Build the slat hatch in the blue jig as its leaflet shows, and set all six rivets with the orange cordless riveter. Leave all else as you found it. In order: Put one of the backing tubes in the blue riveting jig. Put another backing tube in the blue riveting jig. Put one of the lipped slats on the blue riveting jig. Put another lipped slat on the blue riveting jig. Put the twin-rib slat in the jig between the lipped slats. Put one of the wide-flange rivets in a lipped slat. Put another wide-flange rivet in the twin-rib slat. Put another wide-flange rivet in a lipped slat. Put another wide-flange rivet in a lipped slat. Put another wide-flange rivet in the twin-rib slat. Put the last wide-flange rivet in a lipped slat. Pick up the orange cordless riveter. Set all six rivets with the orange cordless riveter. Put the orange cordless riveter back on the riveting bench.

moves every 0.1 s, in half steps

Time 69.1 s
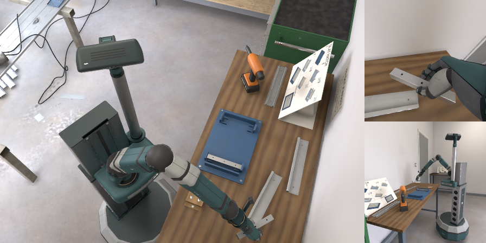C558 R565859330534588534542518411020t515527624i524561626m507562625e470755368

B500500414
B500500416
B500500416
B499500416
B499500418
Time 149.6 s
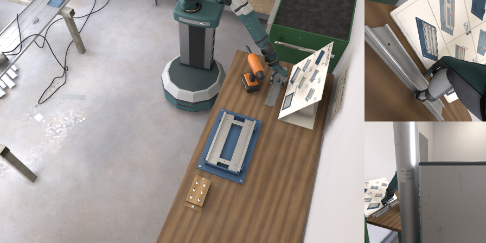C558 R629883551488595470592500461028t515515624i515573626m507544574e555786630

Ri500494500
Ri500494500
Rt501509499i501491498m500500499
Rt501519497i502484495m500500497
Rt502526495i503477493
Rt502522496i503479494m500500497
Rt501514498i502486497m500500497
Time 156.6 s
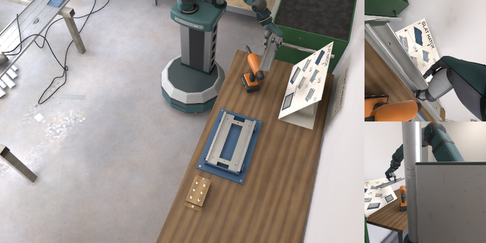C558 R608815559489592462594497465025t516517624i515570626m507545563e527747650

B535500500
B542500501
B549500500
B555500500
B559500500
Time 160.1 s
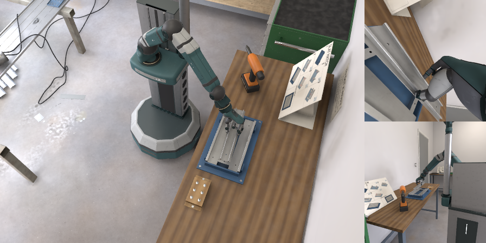C558 R552855452489592462594497465025t514517624i516570625m507545563e479756533

R499560504
R499548501t503524494
R499536501
R499522501
R497512503
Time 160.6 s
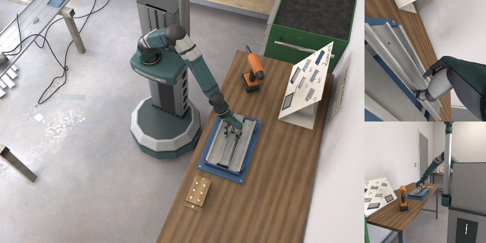C558 R552865452489592462594497465025t516517624i516570625m507545563e483761529

R499506501
hold
hold
hold
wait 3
R497496500
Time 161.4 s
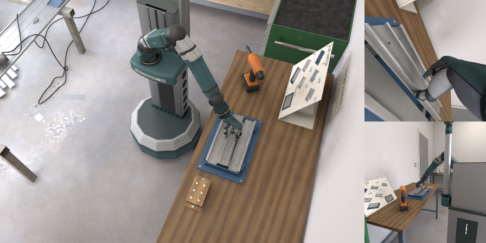C558 R552866452489592462594497465025t516517624i516570625m507545563e483762529

hold
R499498499
hold
hold
R500512500
R499524499500502497500
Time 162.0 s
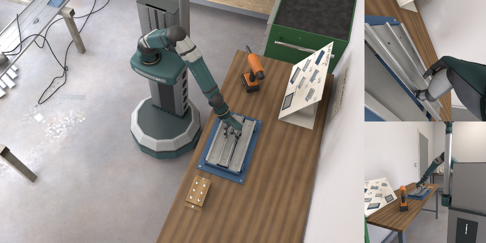C558 R552868452489592462594496465025t516517624i516570625m507545563e483762528

R500524497
R500518500
R500510503
R500504506
R502500507
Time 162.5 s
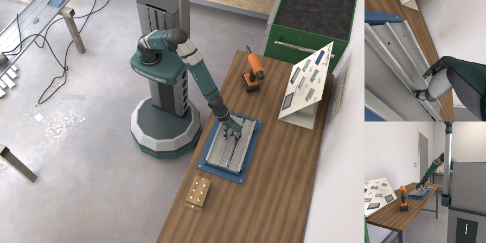C558 R552872452490592462593496464025t516517624i516570625m507545563e484765527

R503500508501500499500
R503502506503500500500
R501504501504500504500
R500504500504500504500
R500504500503500503500
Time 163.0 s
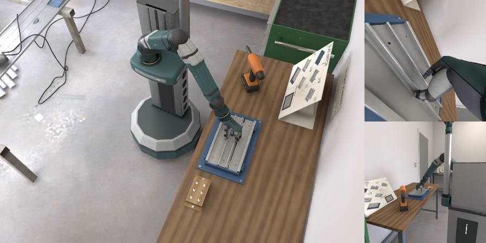C558 R553873453488593465593498464025t516517624i516570625m507545563e485765527

R499502499503500503500
R499500499
R500500497
R503500497
R504500496
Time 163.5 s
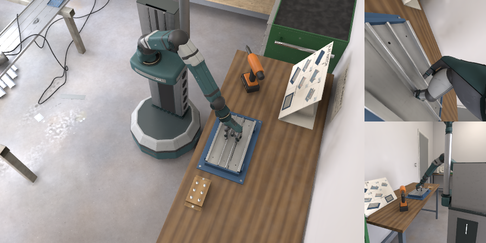C558 R553874452487593466593500464025t516517624i516570625m507545563e486766526

R503502497497500497500
hold
R501502499497500497500
R501504499497500497500
hold
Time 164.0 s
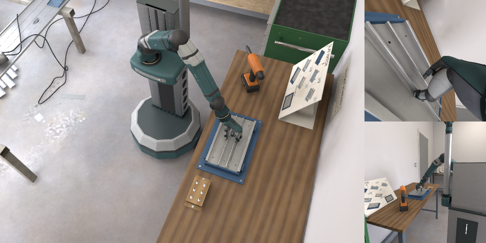C558 R553874452488593464593498464026t517516624i516569625m507545563e486766526

hold
R500500500500500500500
hold
hold
hold
R500498500500500500500
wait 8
Rt500514498i501488497
Rt500501500i500499500
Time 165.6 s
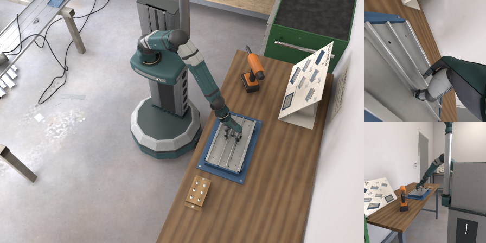C558 R553873452488593465593498464026t517516624i516570625m507545563e485766527

Rt500498500i500502500
Rt500496500i500504500
Rt499494500i500508500m500499502
Rt499496500i500509500m500499506
Rt499500500i499506500
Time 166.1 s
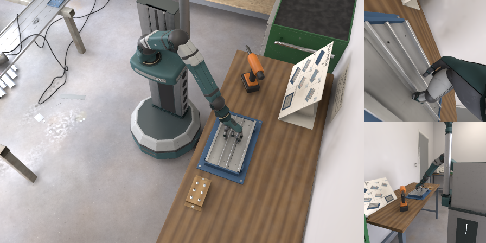C558 R553873452488593464593498464036t516510624i516579626m507543567e485766526

Rt499503500i499502500m500500506
Rm499500506
hold
hold
R503504500m500500501
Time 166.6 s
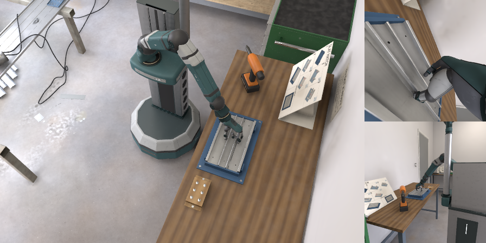C558 R553873452488593464593498464033t515513624i515580626m506543574e485766527

R506508497499500499500
R507506496
R506506497
R506506497t500503500
R507504498
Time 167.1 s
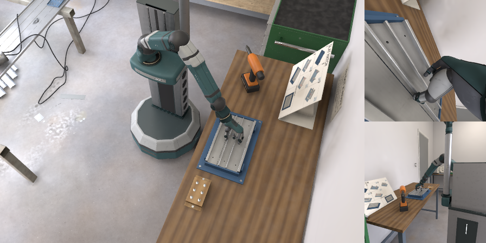C558 R554874451489593464593498464036t515511624i515580626m506543574e486767526

R507504498t501505500
hold
R506504500t501507500
Rt501508500
R500504503t501509500
R496504504t501510500
R494504503t502510500
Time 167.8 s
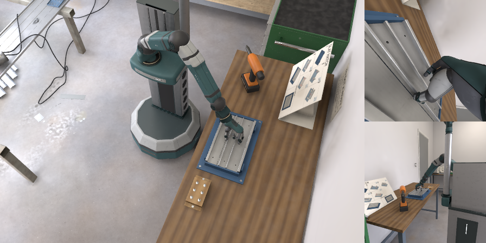C558 R554874452489593464593498464035t514511624i515580626m506543574e486767526

R496504502
hold
hold
hold
R503482500t502504500
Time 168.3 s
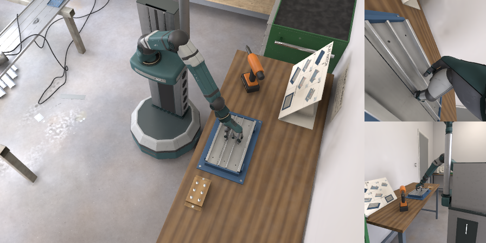C558 R553874452488593464593498464030t515516625i515580626m506543574e486767526

R503456500
R503430503t501503500
R500420503t499497500
R500434500t499495500
R500454500
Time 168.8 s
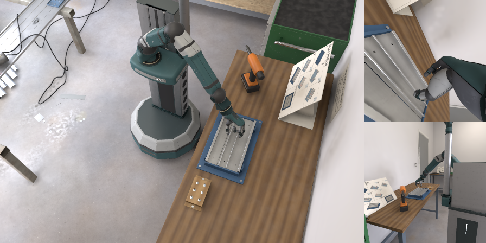C558 R554856452489593464593497464031t516516625i515580626m506543574e481759531

R500472500t499497500
R500484500
R499492499
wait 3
Rt500499500i500501500
Rt500493501i500508501
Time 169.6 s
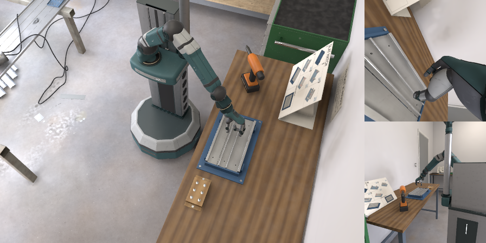C558 R554853452489593464593497464032t515514625i515580626m506543574e480757532

Rt500484501i500517501
Rt500478499i500519499
Rt500480498i500518497
hold
hold
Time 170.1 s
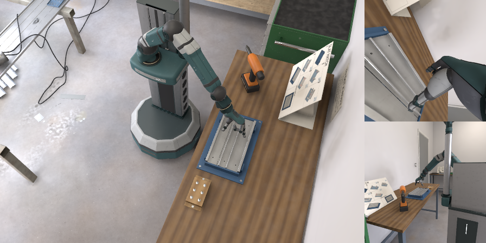C558 R554853452489593464593497464069t515489623i515602625m506543574e480757532

hold
hold
B504500500
B514500500
B529500500
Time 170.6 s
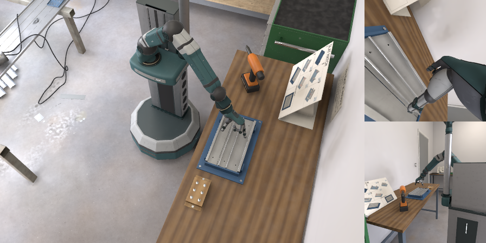C558 R553853450489592464593497464071t515488623i515605624m506543574e479757530

B542500500
B552500500
B556500500
B556500500
B550500500
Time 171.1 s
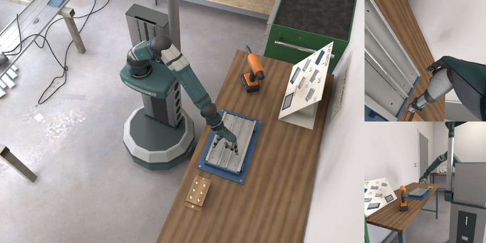C558 R540853425489593464593497464071t515488623i515605624m506543574e466757506

B541500500
B527500500
B512500500
hold
hold
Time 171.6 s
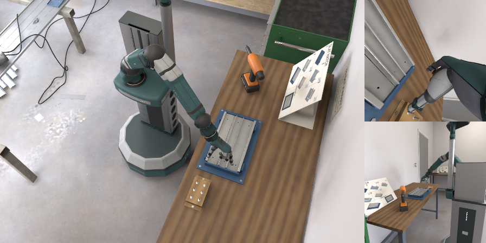C558 R534853414489593464593497464071t515488623i515605624m506543574e460757495

B500500500
R499500499
hold
hold
R493506487504508496500t500508502i500496502
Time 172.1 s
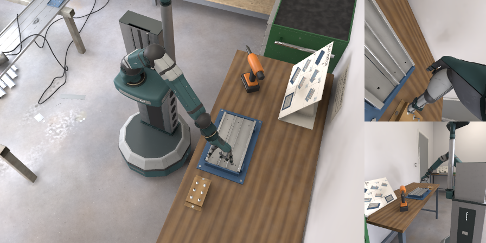C558 R534853414489593464593497464071t515488623i515605624m506543574e460757495

R482514475508518491500t500516501i500488502
R475520465511524488500t500517498
R470522458512528487500t500513495i500487496
R468524456514530485500t500510488i500490491
R466524454514532485500t500510485i500488485
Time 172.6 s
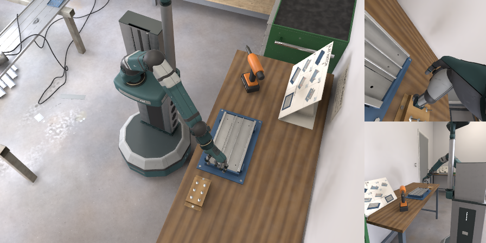C558 R528859405492597476582493443042t515508619i515587622m506543574e460761489

R463524454514532485500t501511487i501490485
R463524454512532484500t501513492i501490490
R462524459511530486500t501510497i501490496
R463522460510528487500t501512499i501490499
R471518470508522488500t501508500i501488500
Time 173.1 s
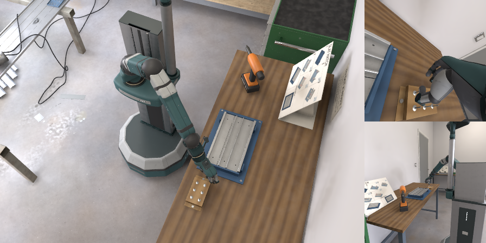C558 R519866394500599490561491421017t517525606i517570608m506543574e457767482

R480512478505516491500t501505500i501495500
R487506488504510496500t501502500i501495500
R491502492t500497500i500499499
R496500496500502500500t499496499i500496499m500500498
Rt500502500i500498500m500500501
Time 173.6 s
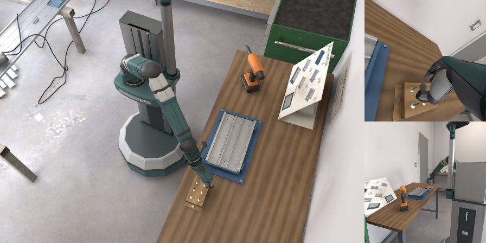C558 R516867391504600493553492416010t517528606i518563607m506543574e456768479

R499500501m500500501
hold
Rt500500499
R500504500t500501499i500497499m500500498
R499522499t500499500i500499500m500501500
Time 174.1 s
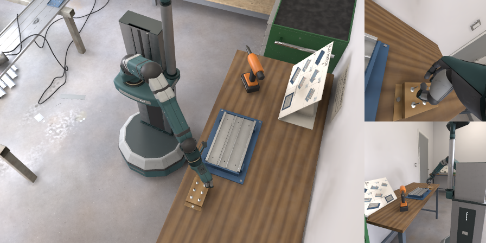C558 R516868391504600493553492416006t517531606i518561607m506543573e456768479

R496542499499502499500t500502500i500497499m500500498
R496546499t500501501i500501501m500500501
R497536500t500502500i500498500
R500524500t500501500i500501500
R500514500
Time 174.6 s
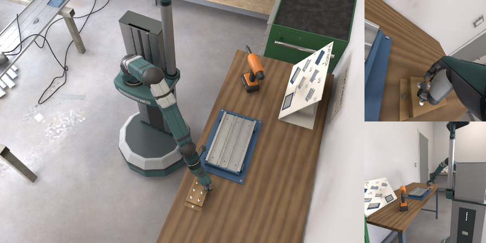C558 R515878391504600492552491415004t518533606i518560608m506543574e458773476

Ri500501500
R499502501
hold
hold
R500500500t500505500i500495500
hold
